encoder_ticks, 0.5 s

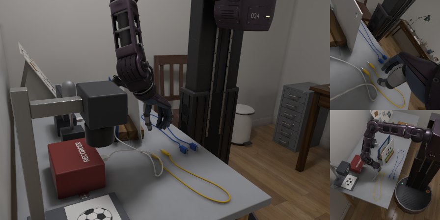R joints 35 92 -94 88 -42 52 34, 182 -441 129, 5 -4 -100, -26 96 -5, 22, tips 12 22 104, 17 57 105, 4 57 105, -11 57 102, -23 59 92. Torso joints 839. Base. Camera 819 -773 445, -81 47 -35, 48 87 4
2444,3097,980,3046,1573,2645,2432,22,12,22,104,17,57,105,4,57,105,-11,57,102,-23,59,92,839,0,0,2048

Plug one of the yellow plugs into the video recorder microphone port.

2430,3057,976,3054,1547,2654,2544,22,12,22,104,17,57,105,4,57,105,-10,56,102,-23,59,91,839,0,0,2048
